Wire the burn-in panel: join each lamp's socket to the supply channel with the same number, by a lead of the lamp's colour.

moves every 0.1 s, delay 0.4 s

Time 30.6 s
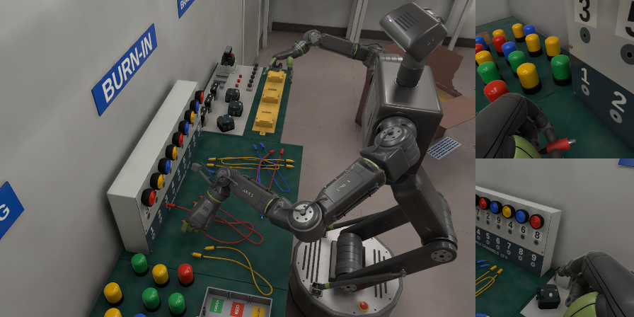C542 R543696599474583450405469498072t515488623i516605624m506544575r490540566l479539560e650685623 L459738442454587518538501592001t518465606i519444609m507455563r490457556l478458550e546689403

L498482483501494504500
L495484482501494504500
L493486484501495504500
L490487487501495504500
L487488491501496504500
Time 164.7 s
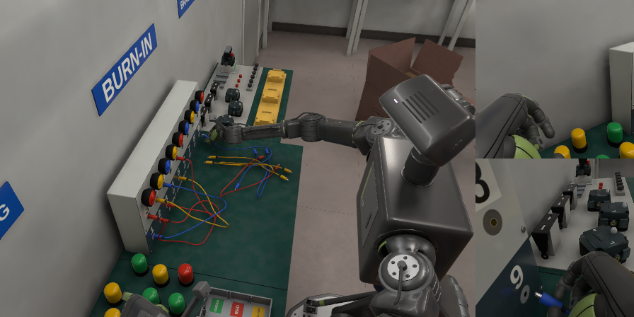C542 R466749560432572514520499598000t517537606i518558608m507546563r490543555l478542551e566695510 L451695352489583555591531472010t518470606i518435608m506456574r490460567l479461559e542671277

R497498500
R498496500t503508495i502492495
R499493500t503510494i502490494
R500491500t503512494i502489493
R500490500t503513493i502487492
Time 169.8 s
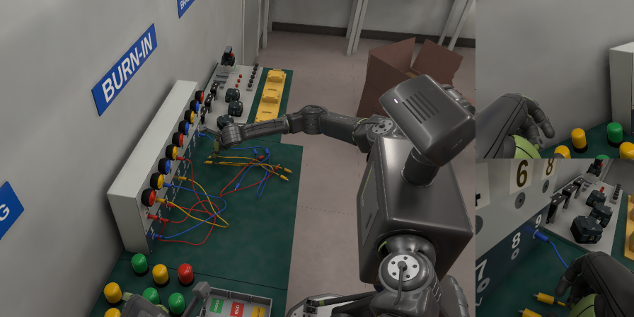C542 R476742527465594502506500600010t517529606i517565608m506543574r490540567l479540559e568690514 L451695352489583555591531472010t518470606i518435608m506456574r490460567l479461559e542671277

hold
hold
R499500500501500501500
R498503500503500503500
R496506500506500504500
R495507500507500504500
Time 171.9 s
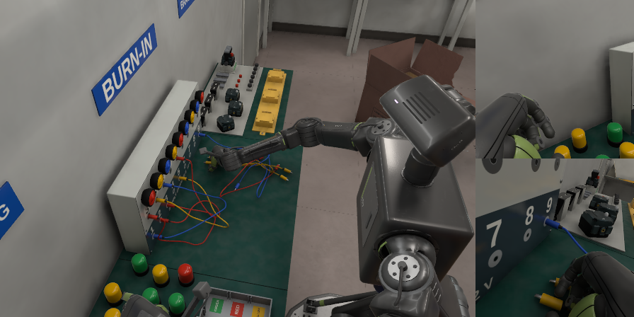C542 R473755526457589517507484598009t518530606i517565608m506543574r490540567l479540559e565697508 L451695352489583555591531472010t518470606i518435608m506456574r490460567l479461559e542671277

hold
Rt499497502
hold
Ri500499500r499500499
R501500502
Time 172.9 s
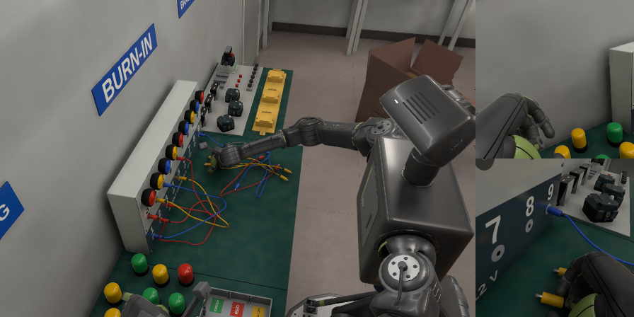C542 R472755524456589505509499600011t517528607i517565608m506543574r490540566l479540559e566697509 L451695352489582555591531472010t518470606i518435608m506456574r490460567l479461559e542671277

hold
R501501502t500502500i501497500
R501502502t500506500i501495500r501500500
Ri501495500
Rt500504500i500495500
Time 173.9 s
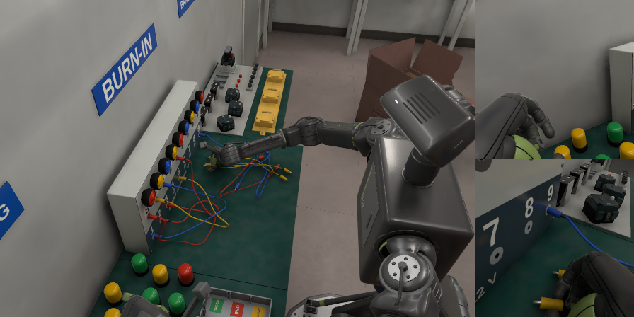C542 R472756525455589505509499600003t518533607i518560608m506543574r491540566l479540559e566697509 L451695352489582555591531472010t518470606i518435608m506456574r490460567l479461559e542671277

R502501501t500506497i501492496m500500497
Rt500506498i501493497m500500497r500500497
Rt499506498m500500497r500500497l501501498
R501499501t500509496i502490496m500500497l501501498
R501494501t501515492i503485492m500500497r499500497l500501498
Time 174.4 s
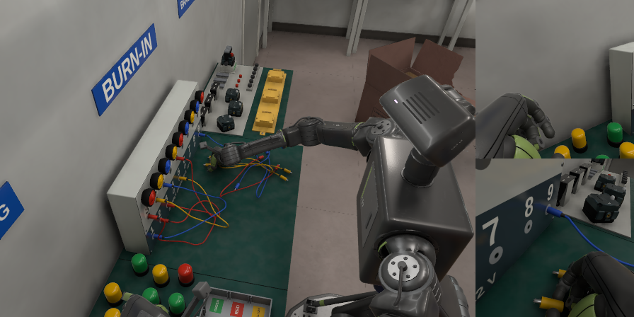C542 R472756525456589505509499600001t519534605i519556607m506543571r491540563l479540557e566697509 L451695352489582555591531472010t518470606i518435608m506456574r490460567l479461559e542671277

R502487501500500501500i503485491m500500497r499500497l500500498
R503479500t500514493i502487493m500500497l500500498
R504476500500500502500t500509496i502491496m500500497r500501497l500500498
R503477500500502504500t500508497i501493497m500500497l500501498e503491507
R503479499500503506500t500508496m500501498
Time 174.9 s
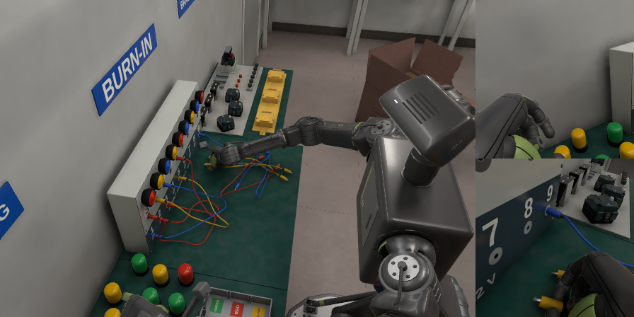C542 R473754525455589505509499600000t519534606i519555607m506543567r490540559l479541554e567696510 L451695352489583555591531472010t518470606i518435608m506456574r490460567l479461559e542671277

R504478499501503509500r500502499l500501499
R505477500501503510500m500501499
R506480500501503509500
R505487499500502507500
R501497500500502506500
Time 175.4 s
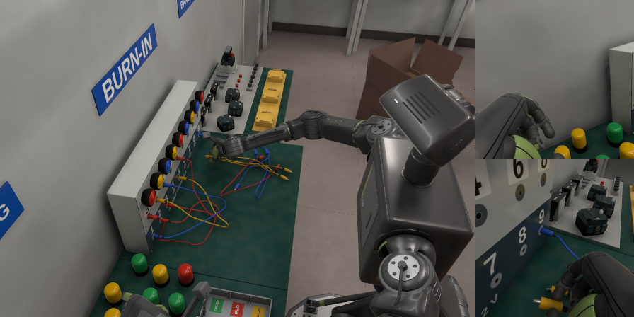C542 R474741525446584508513499599001t518534607i519555608m506544563r490542556l478542551e570693514 L451695352489583555591531472010t518470606i518435608m506456574r490460567l479461559e542671277

R496507501501502506500
R491512502501503507500
R488513502501503507500
R486513503501502505500
R486513503500501503500
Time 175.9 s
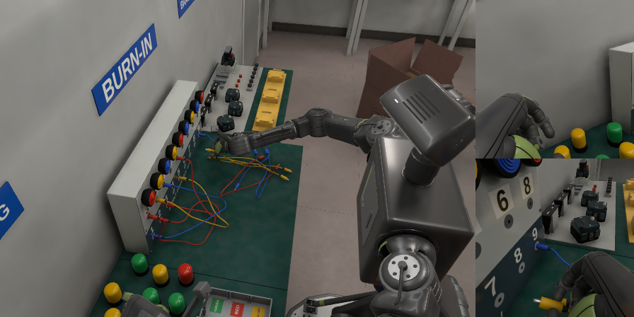C542 R474737525437577511517499599001t518534607i519555608m506545562r490542556l478542551e573694515 L451695352489583555591531472010t518470606i518435608m506456574r490460567l479461559e542671277

R488510503i502492495
R492506502t501508496i502492496
R497502501
hold
hold
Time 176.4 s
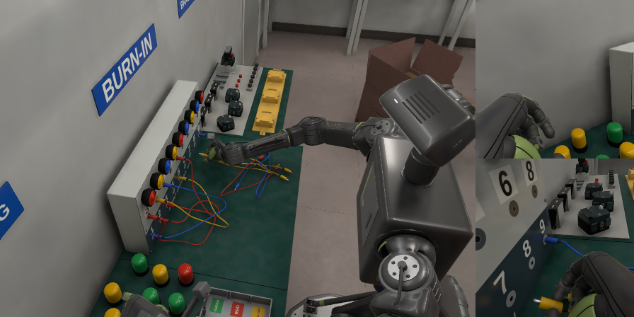C542 R466745527432572514520500598001t518534607i519555608m506545562r490542556l478542551e568698509 L451695352489583555591531472010t518470606i518435608m506456574r490460567l479461559e542671277

hold
hold
hold
hold
hold
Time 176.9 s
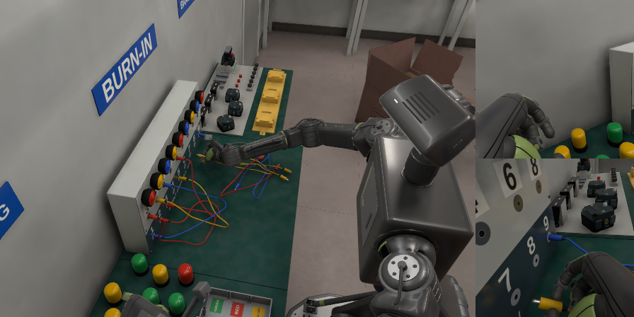C542 R465745527432572514520500598001t518534607i520555608m506545562r490542556l478542551e567699509 L451695352489582555591531472010t518470606i518435608m506456574r490460567l479461559e542671277

hold
R497501502
R493504504e491498495
R490505505
R491504505
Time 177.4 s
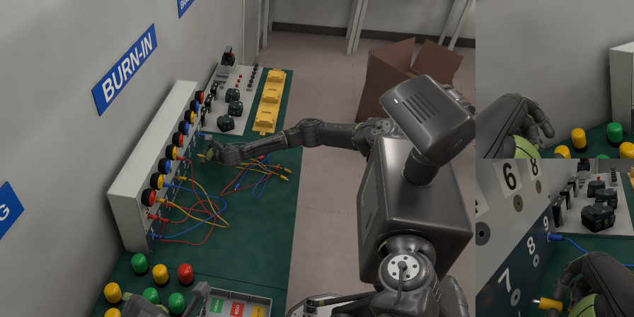C542 R465745527432572514520500598001t518534607i520555608m506545562r490542556l478542551e567699509 L451695352489583555591531472010t518470606i518435608m506456574r490460567l479461559e542671277

R491503504
R492501503
R493500502
R495499502
R496499501
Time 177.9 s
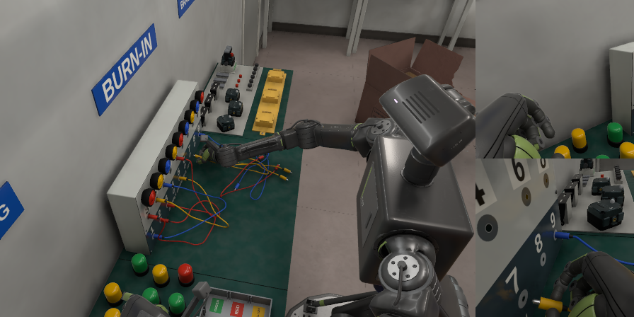C542 R460748529432572514520500598001t518534607i520555608m506545562r490542556l478542551e563698505 L451695352489583555591531472010t518470606i518435608m506456574r490460567l479461559e542671277

R496498500t502509495i500491495
R497496499t503511494i501490494
R498494498t503512493i501488493
R499492497t503514493i501487492
R499491496t504515492i498485490
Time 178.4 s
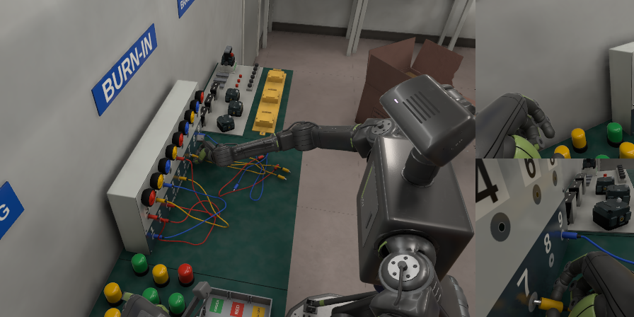C542 R457748530432572514520500598001t517534606i519555608m506545562r490542556l478542551e560698503 L451695352489583555591531472010t518470606i518435608m506456574r490460567l479461559e542671277

R499491496t505517491i500484489
R499491496t505517490
Ri503485490
hold
R498495499
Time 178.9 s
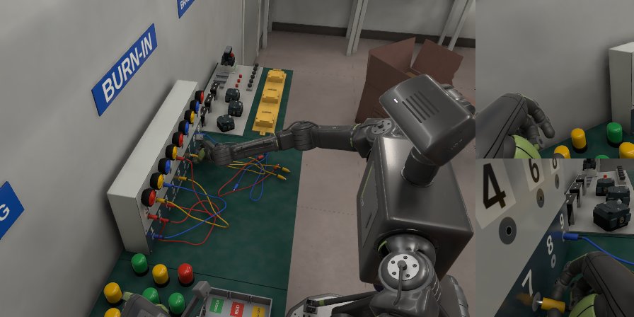C542 R457747529432572514520500598000t517534606i519555608m506545562r490542556l478542551e560698503 L451695352489583555591531472010t518470606i518435608m506456574r490460567l479461559e542671277

hold
hold
R498492497t505520488i504482487
R497489496t506525483i506478482
R494490496i506477481
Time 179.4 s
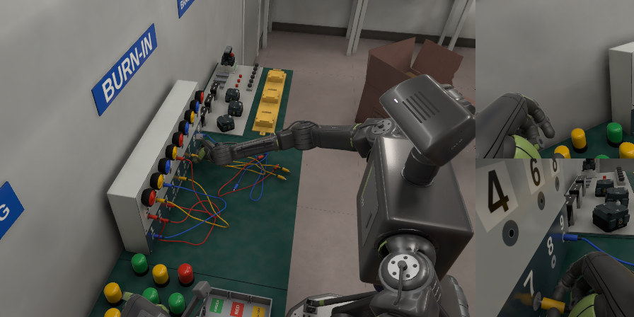C542 R458746528432572514520500598001t517534606i519555608m506545562r490542556l478542551e560698504 L451695352489583555591531472010t518470606i518435608m506456574r490460567l479461559e542671277

R492493495t503526482i506475480
R490494495
R488494494i506474479
R487494493
R487494491
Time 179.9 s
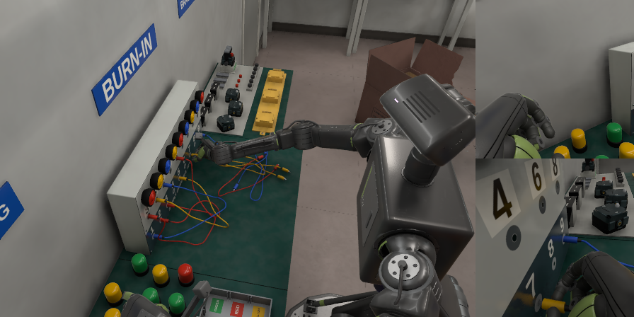C542 R457744528432572515521500598000t517535606i518556609m506545562r490543556l478542551e559697503 L451695352489583555591531472010t518470606i518435608m506456574r490460567l479461559e542671277

hold
Rt506524482i507472477
R492494492
hold
hold
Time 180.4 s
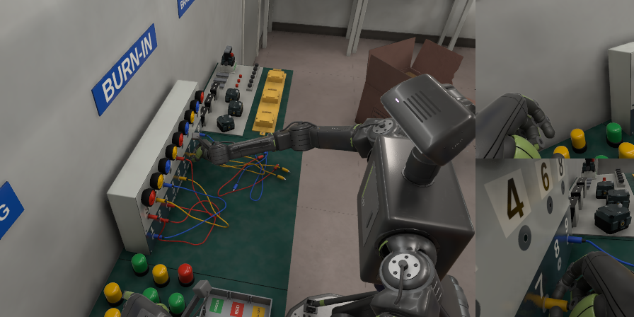C542 R455744528433572515522500598000t515537606i518558610m506545562r490543556l478542551e557697501 L451695352489583555591531472010t518470606i518435608m506456574r490460567l479461559e542671277

R495496495500499501500t506524483i507473479
R498497498500499500500t505517488i505478484m500500503r500500502l500499501
R499498498t504504498i502493494m500499506r500499503l501499502
R499497498t503493502i500505498m500497509r500498508l501498507
R502495496500500501500t502491502i499507498m500499508r500498506l500498505
R508492496t501490502i499507499m500499504r500499505l500499503
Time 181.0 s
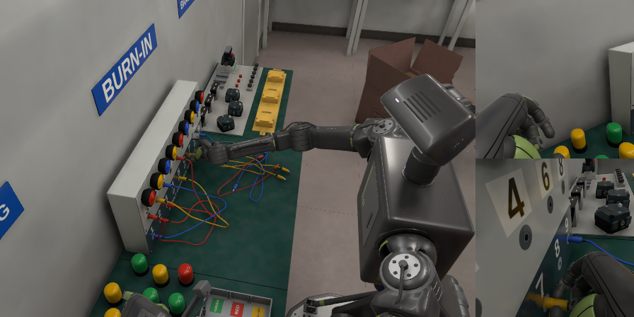C542 R455744528433572515522500598000t515538605i518558610m506545563r490543556l478542551e557697501 L451695352489583555591531473010t518470606i518435608m506456574r490460567l479461559e542671277

R518489497500500500500t500496500m500501503r500500504l500500502e514496515
R525485497500499499500t500500499i500501500r500500504e520494521
R530481496500496497500i500499500r500500502e524492524
R531479495499494494500l500500501e525489524
R528478496498493493500
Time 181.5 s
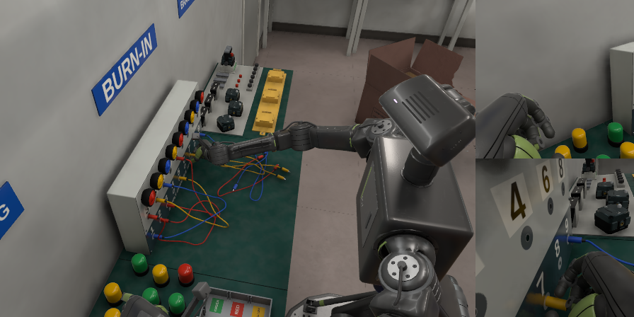C542 R458742526432572515522500598011t518528607i517566607m506543573r490540564l478539557e560697505 L451695351489582555591531473010t518470606i518435608m506456574r490460567l479461559e542671277

R525481497499493493500
R523484501499494493500l501500501
R522488505499494494500
R522491509499494494500
R523494512500494494500
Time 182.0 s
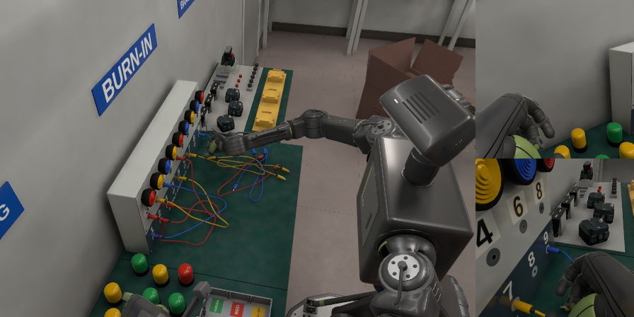C542 R472733524437577508513500599010t518529606i518565607m506543574r490540567l478539559e573691517 L451695352489582555591531472010t518470606i518435608m506456574r490460567l479461559e542671277

R523497517500494493500
R523500520500493493500
R522503520500493493500
R519506518500494494500
R514510514500496496500
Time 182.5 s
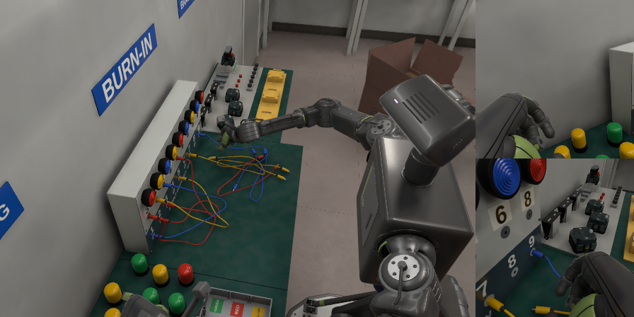C542 R484728528446584502502499600010t518529606i518565607m506543574r490540567l479539560e585685524 L451695352489582555591531472010t518470606i518435608m506456574r490460567l479461559e542671277

R510513509500498497500
R506514504
R503511502
R501506500
Re498498500
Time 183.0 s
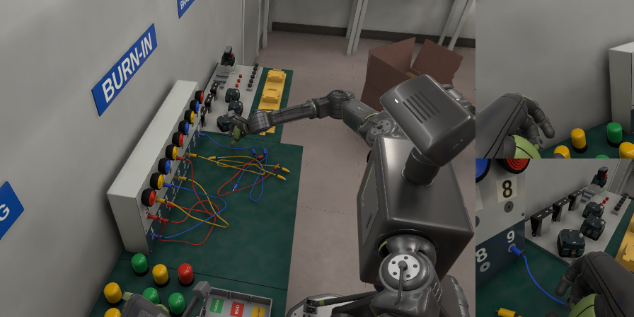C542 R494732537455589496492500600010t518529606i518565607m506543574r490540567l479539560e593681527 L451695352489583555591531472010t518470606i518435608m506456574r490460567l479461559e542671277

hold
hold
R496502499
R491506499500499500500
R485510498500498500500
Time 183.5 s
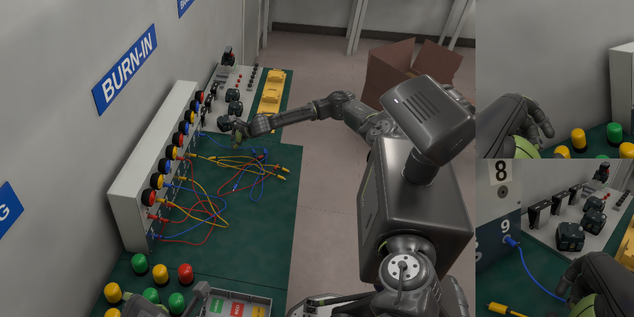C542 R495737537456590497491500600010t518529606i518565607m506543574r490540567l479539560e593681527 L451695352489583555591531472010t518470606i518435608m506456574r490460567l479461559e542671277

R480514498500498501500
R478516498500496501500
R479515498500494500500
R484511498
R489508498500498500500
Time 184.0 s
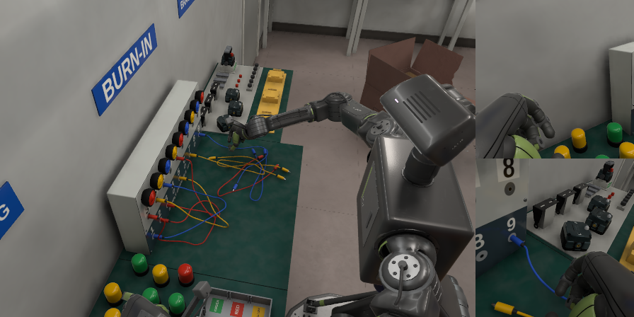C542 R490740537456590495490500599010t518529606i518565607m506543574r490540567l479539560e588685524 L451695352489583555591531472010t518470606i518435608m506456574r490460567l479461559e542671277

R495503499
hold
hold
R501499500
R500500500
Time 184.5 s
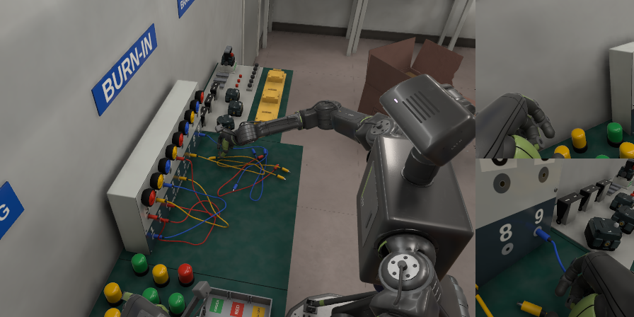C542 R480747536457590492483500599010t518529606i518565607m506543574r490540567l479539560e581689521 L451695352489583555591531472010t518470606i518435608m506456574r490460567l479461559e542671277

R497503499
R494505499
R492507500
R492509500501501501500
R494511499
R496511500
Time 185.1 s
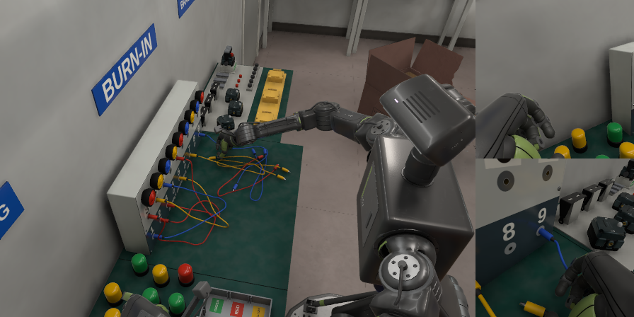C542 R479748536457590492483500599010t518529606i518565607m506543574r490540567l479539560e579690520 L451695352489583555591531472010t518470606i518435608m506456574r490460567l479461559e542671277

R498510500
R500508500
R501504500
hold
hold
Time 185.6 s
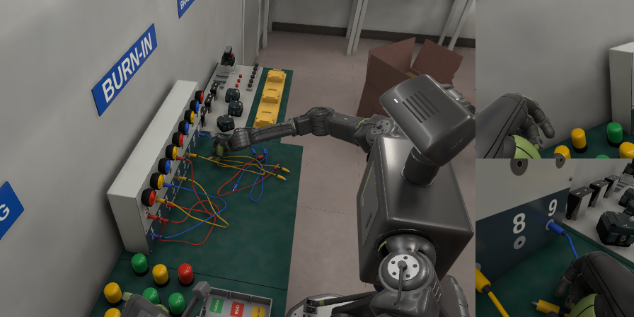C542 R475754536456590494484499599010t518529606i518565607m506543574r490540567l479539560e576693516 L451695352489583555591531472010t518470606i518435608m506456574r490460567l479461559e542671277

R501500500
Rt499500501
R501501500
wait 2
R501501500t499504500i500496500
hold
Rt500504500i501496500
Ri501495500
hold
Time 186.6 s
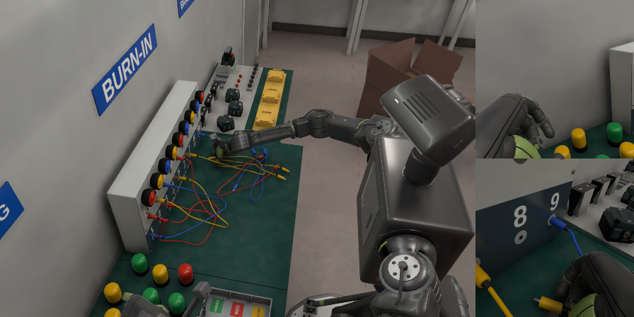C542 R475756536456590493484499599008t518530606i518565607m506543574r490540567l479539560e575694516 L451695352489582555591531472010t518470606i518435608m506456574r490460567l479461559e542671277

Rt499498500i500496500
Ri500499500
Rt499502499i500497499m500500499r500500498l500500499
Rt500506497i501495497m500500497r500500497l500500497
Rt500507497
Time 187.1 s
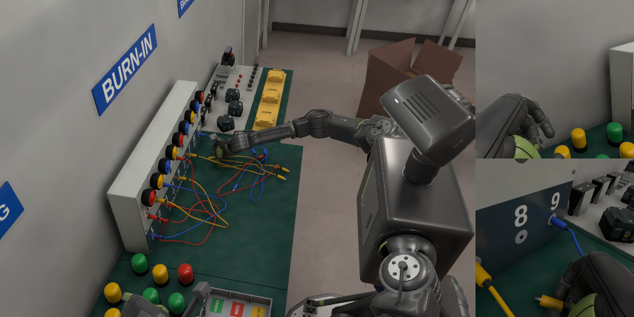C542 R475756536456590493484499599002t518534606i519558608m506543574r490540567l479539560e575694516 L451695352489582555591531472010t518470606i518435608m506456574r490460567l479461559e542671277

Rt500507497i501493497m500500497r500500497l501500497
Rt501506498i501494498m500500497r500500497l501500498
Rm500500497l500500498
Ri501494497m500500497r500500497l500500498
Rt500507497m500500497l500500498
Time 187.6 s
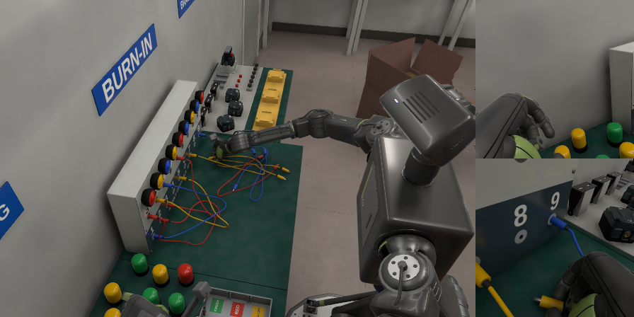C542 R475756536456590494484499599000t518535605i519557607m506543571r490540564l479540557e575694516 L451695352489582555591531472010t518470606i518435608m506456574r490460567l479461559e542671277

Rm500500497r500500497l500501498
hold
Rm500501497r499501498l500501498
hold
R502498500t501511495i502490495m500501499l500501499
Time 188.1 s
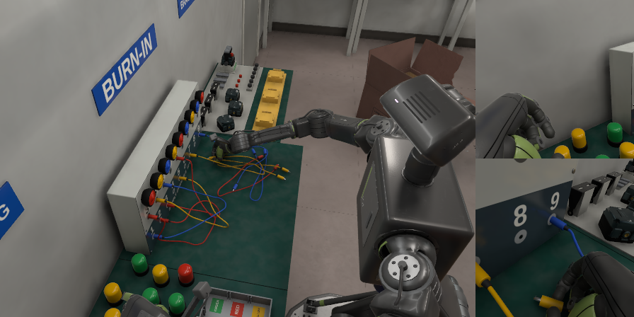C542 R475756536456590494484499599000t518535605i519557607m506543565r491540558l479541553e575694516 L451695352489583555591531472010t518470606i518435608m506456574r490460567l479461559e542671277

R504493499t502515492i503486492r500502499e502494504
R507485498t501513493i502488493m500501500
R510478498500500501500t501510495i502491495m500501499r500501499l500501499
R514473497499501501500t500507497i500493497r500501499
R516469496498502501500t501507497
R516468494496503501500t502508496i500492496
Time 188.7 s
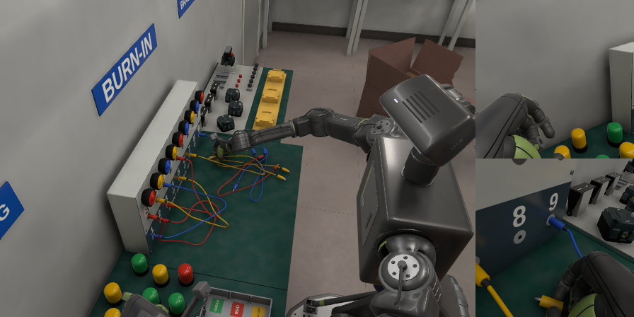C542 R477752535456590494484499599000t518535606i522556607m506545563r490542557l478542551e577692518 L451695352489583555591531472010t518470606i518435608m506456574r490460567l479461559e542671277

R514470491495504502500t502510495i501491495
R510473488495504502500t502512494i502489494
R507477484495504502500t502514493i503488493
R504481480495504502500t502513493
R501484476495504502500t501508496i501493496e493498499
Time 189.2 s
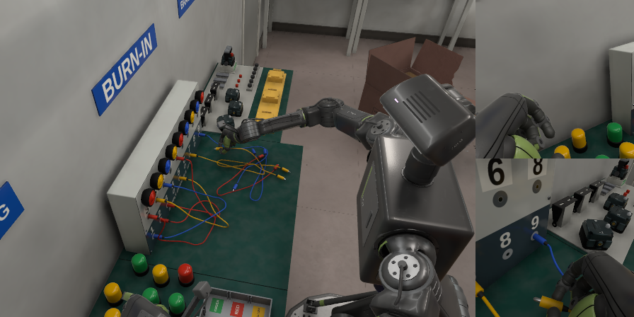C542 R484738532454588492489504599001t518535606i519556608m506545563r490543556l478542551e585686523 L451695352489583555591531472010t518470606i518435608m506456574r490460567l479461559e542671277

R497487472495504502500t501507496e488500497
R493491468495505502500e484504494
R490494464494505503500
R488495458493505504500
R487495454493506504500
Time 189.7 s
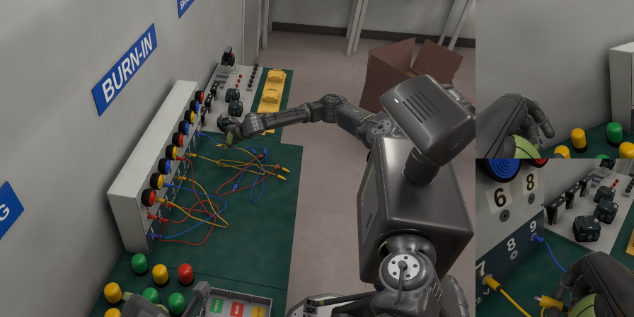C542 R485728521449585488496512599001t518535606i518557608m506545563r490543556l478542551e584684524 L451695352489583555591531472010t518470606i518435608m506456574r490460567l479461559e542671277

R486494451493507504500
R485494453493506504500e471511479
R486495456493506504500e473509479
R485495461494505505500e475508478
R483495468495504504500e477506479
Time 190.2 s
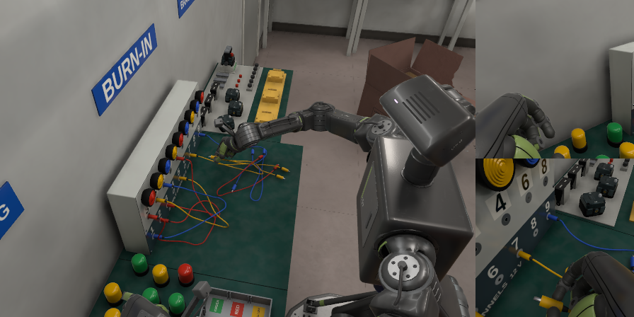C542 R477725495442579483507526596001t518535606i519556608m506545563r490543556l478542551e571690516 L451695352489583555591531472010t518470606i518435608m506456574r490460567l479461559e542671277

R481495476496504503500
R479495483497503503500
R477493490497502502500
R477493497
R479495501
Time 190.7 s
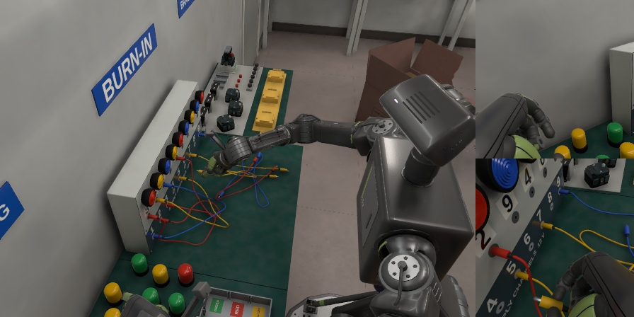C542 R467723478435574481513535593001t518535606i519556608m506545563r490543556l478542551e558694505 L451695352489583555591531472010t518470606i518435608m506456574r490460567l479461559e542671277

R484496503
R491497503
R497498502500500501500
hold
R502499501
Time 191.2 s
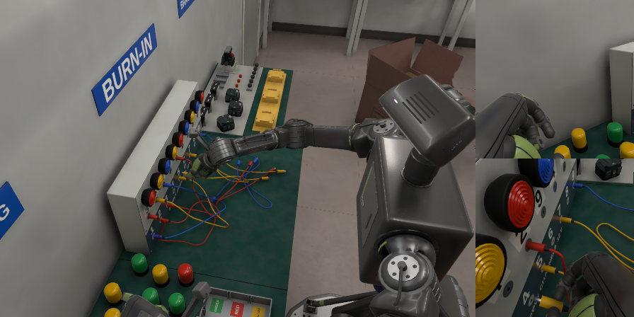C542 R456721476434573480514537592001t518535606i519556608m506545563r490543556l478542551e550692498 L451695352489582555591531472010t518470606i518435608m506456574r490460567l479461559e542671277

hold
hold
hold
R497500501
R493501502
